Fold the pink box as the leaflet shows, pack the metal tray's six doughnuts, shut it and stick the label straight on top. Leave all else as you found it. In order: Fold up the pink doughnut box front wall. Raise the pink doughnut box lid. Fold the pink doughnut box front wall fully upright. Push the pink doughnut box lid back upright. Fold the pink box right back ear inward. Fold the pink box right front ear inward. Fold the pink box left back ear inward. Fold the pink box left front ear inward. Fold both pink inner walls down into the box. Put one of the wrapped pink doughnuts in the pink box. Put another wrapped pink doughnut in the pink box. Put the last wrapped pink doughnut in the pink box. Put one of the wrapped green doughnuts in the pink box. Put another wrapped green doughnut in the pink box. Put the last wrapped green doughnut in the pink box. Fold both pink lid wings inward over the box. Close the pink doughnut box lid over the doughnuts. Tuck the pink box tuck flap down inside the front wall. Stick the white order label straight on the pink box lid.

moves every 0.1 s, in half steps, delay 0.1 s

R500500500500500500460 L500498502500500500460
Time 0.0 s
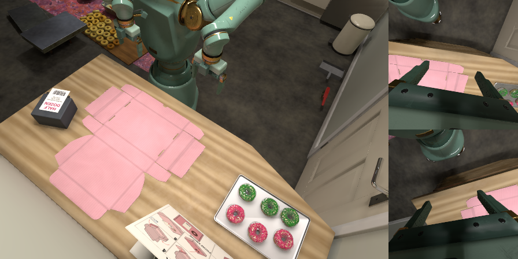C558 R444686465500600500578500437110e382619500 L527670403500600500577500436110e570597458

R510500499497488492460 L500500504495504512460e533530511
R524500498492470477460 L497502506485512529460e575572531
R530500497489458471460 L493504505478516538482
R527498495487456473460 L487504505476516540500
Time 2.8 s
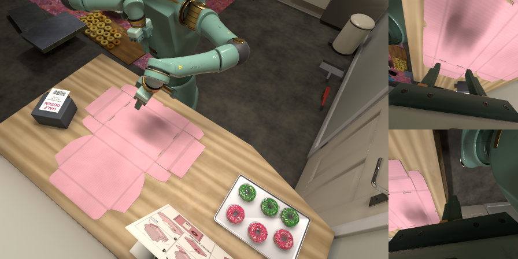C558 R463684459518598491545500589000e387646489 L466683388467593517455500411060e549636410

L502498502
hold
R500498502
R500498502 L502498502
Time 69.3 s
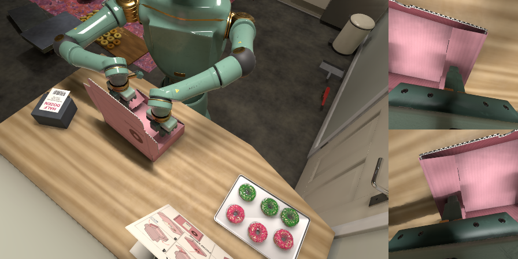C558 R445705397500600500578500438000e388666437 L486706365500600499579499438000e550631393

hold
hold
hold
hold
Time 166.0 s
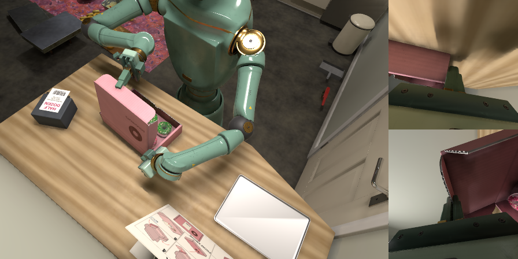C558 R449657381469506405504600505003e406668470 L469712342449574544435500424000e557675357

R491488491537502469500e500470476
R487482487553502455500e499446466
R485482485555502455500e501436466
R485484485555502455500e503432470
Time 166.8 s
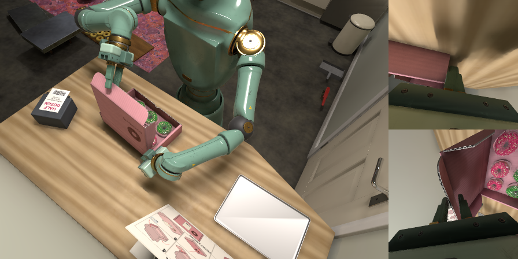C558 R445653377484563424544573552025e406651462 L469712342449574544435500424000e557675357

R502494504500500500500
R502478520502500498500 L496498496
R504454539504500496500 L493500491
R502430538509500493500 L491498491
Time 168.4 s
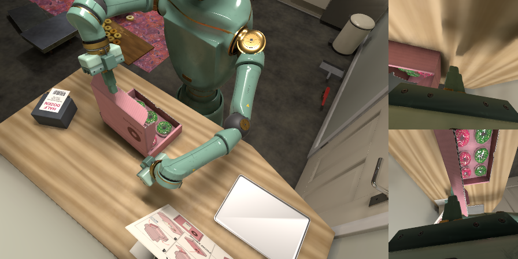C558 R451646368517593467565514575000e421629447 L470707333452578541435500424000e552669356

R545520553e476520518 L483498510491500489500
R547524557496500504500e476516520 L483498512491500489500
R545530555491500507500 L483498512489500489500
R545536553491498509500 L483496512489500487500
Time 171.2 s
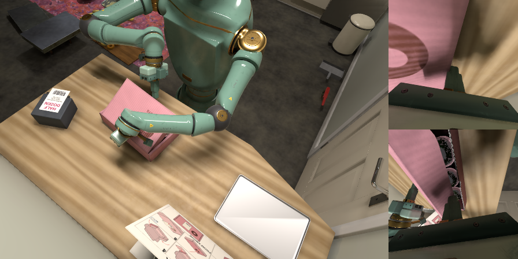C558 R477689399503587451560537571000e411655456 L448708361471593524435499424000e534666361

hold
hold
hold
R494500495
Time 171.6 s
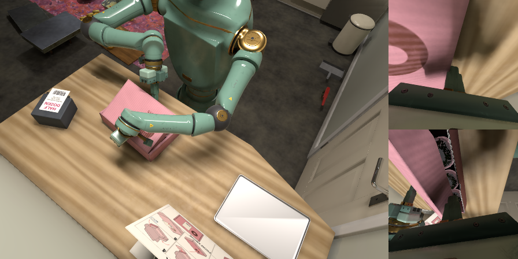C558 R477692398503587451560537571000e411657457 L448708361471593524435499424000e534666361

R491500491
R489500489e500512502
R489500489
R489500489
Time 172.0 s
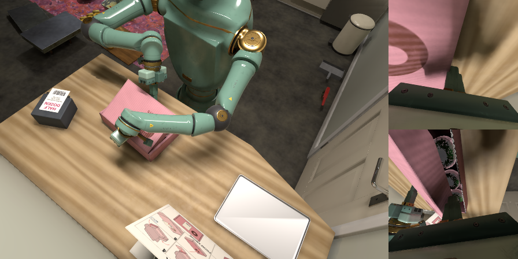C558 R475692397503587451560537571000e411658457 L448708361471593524435499424000e534666361

R489500489
R491500491
hold
hold
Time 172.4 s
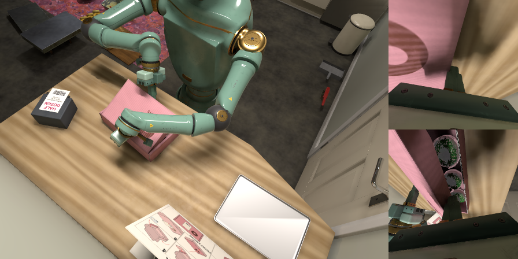C558 R474692396503587451560537571000e411659457 L448708361471593524435499424000e534666361

hold
R498514500
R500526502
R502530504
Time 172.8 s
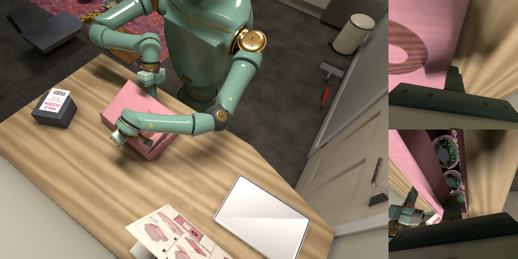C558 R475694396503587451560537571000e411660457 L448708361471593524435499424000e534666361

R502530504
R505530507
R507526509
R505516507
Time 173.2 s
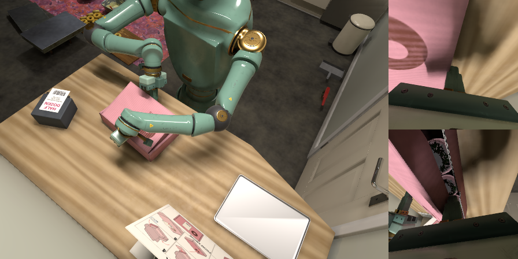C558 R476701398503587451561537570000e412665459 L448708361471593524435499424000e534666361

hold
hold
hold
R509494511
R520486524
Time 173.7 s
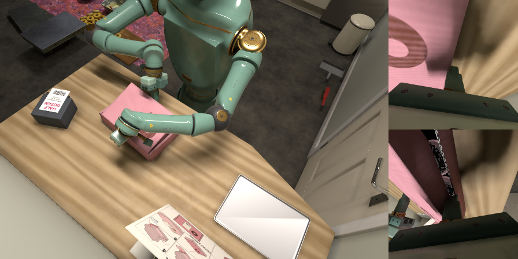C558 R476701398503587451560537570000e412666459 L448708361471593524435499424000e535666361

R520462524
R515440515
R504434500
R489438485e496462496
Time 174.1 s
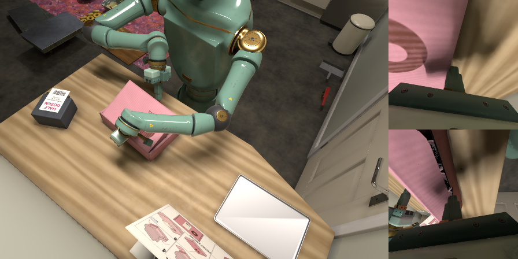C558 R480694403503587451561538570000e412658456 L448708361471593524435500424000e535666361

R467460463
R453488445
R458508452
R473520469
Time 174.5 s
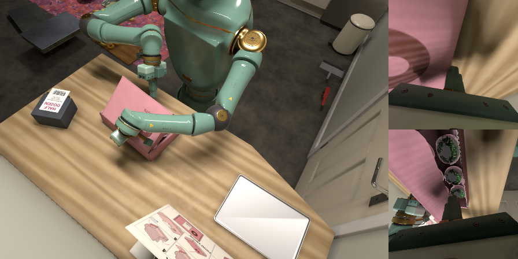C558 R474685396503587451560537571000e411654456 L448708361471593524435500424000e534666361

R489528489 L502500502
R500534500
R504536504
R503534506
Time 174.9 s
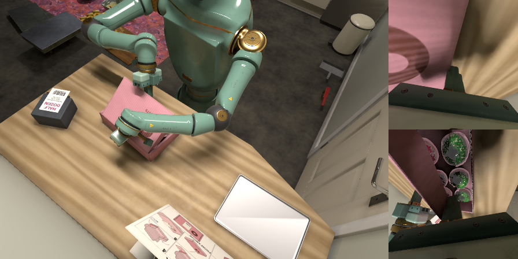C558 R471692392503587451560537571000e411661458 L448708361471593524435500424000e535666361

R502532504
R502528502
R502530500
R500530498
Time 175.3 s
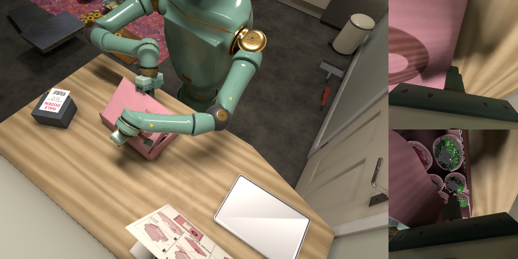C558 R472698394502587450560539570000e412665459 L448708360471593523435499424000e535666361

R498522496
hold
R497508494
hold
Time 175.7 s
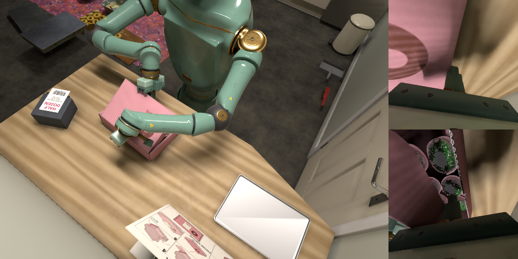C558 R473701394500586450561540569000e412667459 L448708360471593523435499424000e535666361

hold
R504494502e500504502
R513482513
R518472520
R520464524
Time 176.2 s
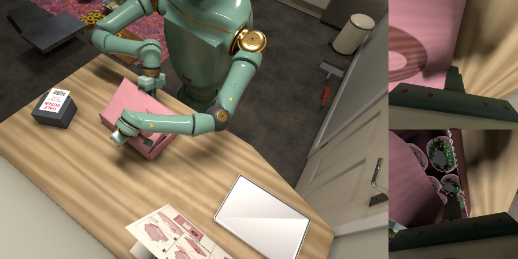C558 R474697396502587451561538570000e412664458 L448708361471593524435499424000e535666361

R524454526
R523442528
R523430528
R520422524
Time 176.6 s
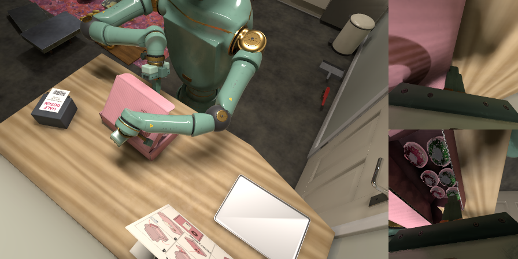C558 R479687402503587451560538570000e412656456 L448708361472593524435500424000e535666361

R511418513e503428492
R502420500e502438498
R486430481502498496500e497460506
R471444463505496494500e493484509
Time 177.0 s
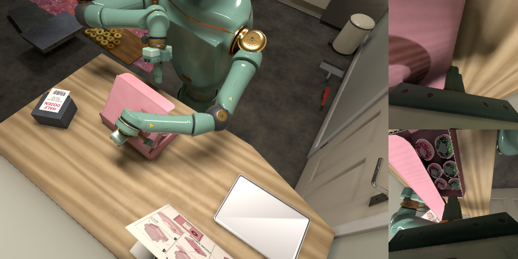C558 R479668402504587451560537571000e412638454 L448708361472593524435500424000e534666361

R464460456507496495500e495500506
R468472461504496496500e500506500
R482484478
R495494493500500500500
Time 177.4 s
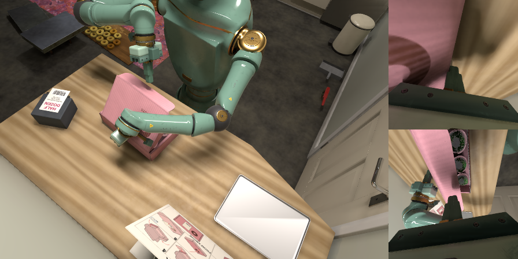C558 R473662395508589455559532574000e412638455 L448708361472593524435500424000e535666361

hold
hold
R504522502
R506544503498502502500
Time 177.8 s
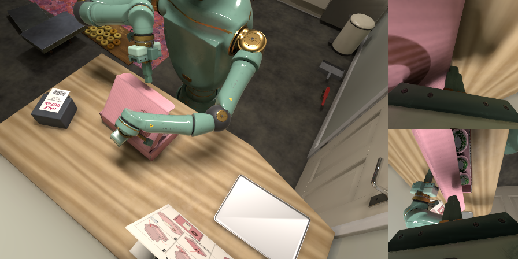C558 R473662394508589455559532574000e412638455 L448708361472593524435500424000e535666361

R506550505496502504500
R507546509496500504500
R511544513496500504500
R513544515496500504500e502536500
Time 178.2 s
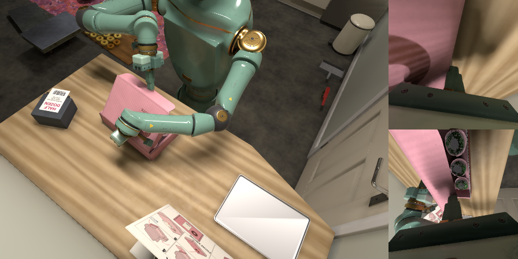C558 R474673395505588452559536572000e411645455 L448708361472593524435500424000e535666361

R511542515
R509540511
R504538504
R500534500
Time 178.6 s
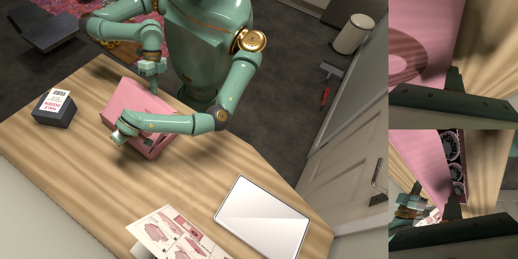C558 R476682398504587451559537572000e412652455 L448708361472593524435500424000e535666361

R498532498
R498530498
R500528500
R500526502
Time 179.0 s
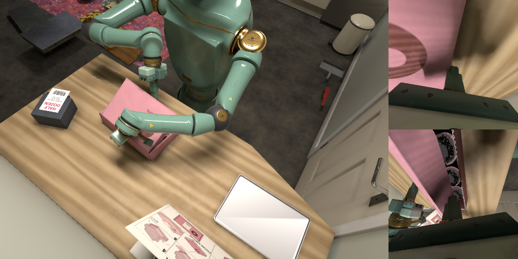C558 R476689398505587451559537572000e412658456 L448708361471593524435500424000e535666361

R500516502
hold
hold
hold
R498478498e500488496
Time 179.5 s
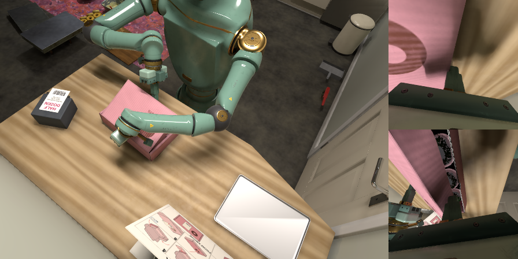C558 R477692398505587451559537572000e412661457 L448708361471593524435500424000e535666361

R498454498e499468490
R498442496
R497440494
R493438491
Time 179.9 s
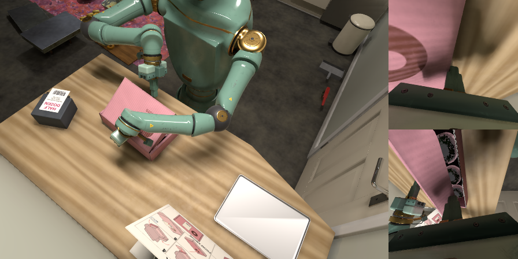C558 R476684398504587451559537572000e412655456 L448708361471593524435500424000e535666360

R493440489502500498500
R493442487504500496500
R491446487505498494535
R484458480e500488500
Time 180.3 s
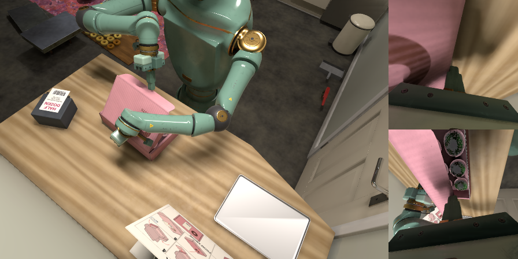C558 R474671395505588453559535573000e411644455 L448708361472593524435500424000e535666361

R476476474
R484502478
R495524491498502502500
R505536507496502504500
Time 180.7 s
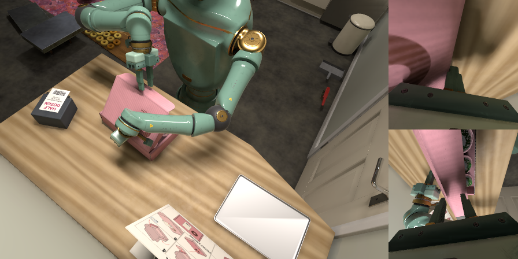C558 R470666391507589454559533574035e412643455 L448708361472593524435500424000e535666361

R510540517493500505500
R511542515
R507544509
R502546502e502540502
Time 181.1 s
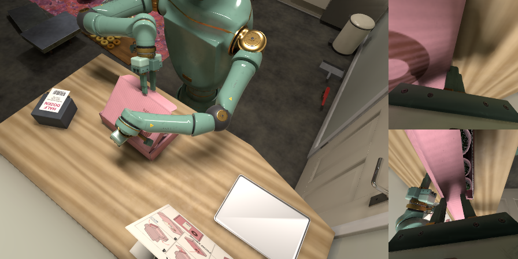C558 R473674393505587451558537572033e411648455 L448708361471593524435499424000e534666361

R494546495
R489544487
R486544483500502502500
R495532491
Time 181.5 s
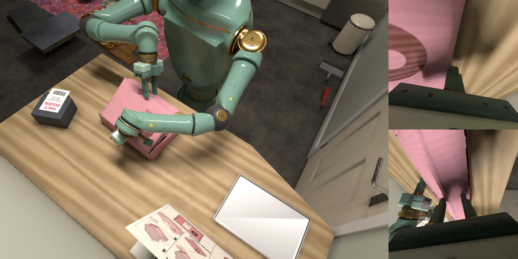C558 R473683394505587451559537572036e411657456 L448708361471593524435499424000e535666360

R496528496
R498528498
R500528500
R502528502
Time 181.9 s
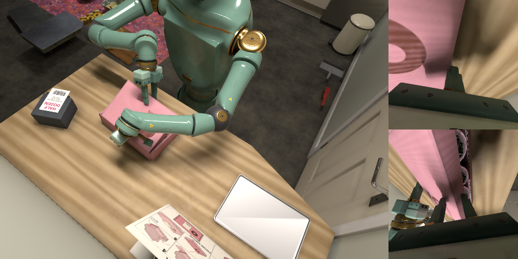C558 R472689393505587451559537572037e412661457 L448708361471593524435499424000e535666360

R503526506
R503526506500500502497
R503524506
R504514504500500500500
